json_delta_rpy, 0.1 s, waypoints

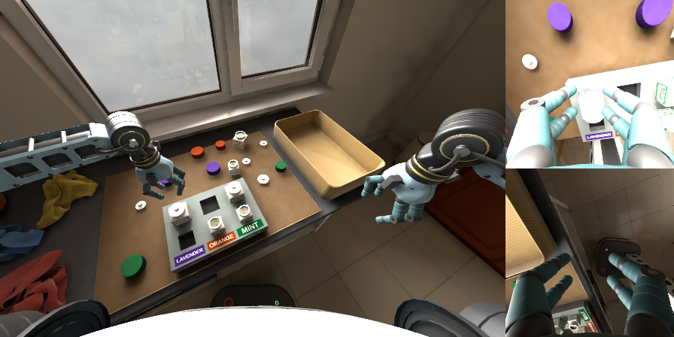R 324 -322 193, 0 0 -100, -100 -9 0, 53, tips 19 -35 131, 19 34 131, -19 34 131, -19 -34 131. L 408 254 136, 1 -1 -100, 24 -97 1, 36, tips 19 26 131, 19 -26 131, -19 -26 131, -19 26 131. Base. Head 0 51. Camera 129 0 582, 63 0 -78, 0 -100 0

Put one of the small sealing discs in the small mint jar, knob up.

{"right": {"position": {"x": 0.1, "y": -0.4, "z": -0.2}, "rotation": {"roll": 0.2, "pitch": 0.1, "yaw": -0.1}, "grip": 0.48, "index": {"index_x": 0.0, "index_y": 0.3, "index_z": 0.0}, "middle": {"middle_x": 0.0, "middle_y": 0.9, "middle_z": 0.0}, "ring": {"ring_x": 0.0, "ring_y": -0.9, "ring_z": 0.0}}, "left": {"position": {"x": -7.0, "y": 80.1, "z": -30.4}, "rotation": {"roll": 0.5, "pitch": 0.3, "yaw": 0.0}, "index": {"index_x": 0.0, "index_y": -0.4, "index_z": 0.1}, "middle": {"middle_x": 0.0, "middle_y": -0.2, "middle_z": 0.1}, "ring": {"ring_x": 0.0, "ring_y": 0.6, "ring_z": 0.2}}, "base": {"forward": -0.2, "left": 0.1, "turn_left": 0.0}, "head": {"pan": -0.3, "tilt": 0.0}}
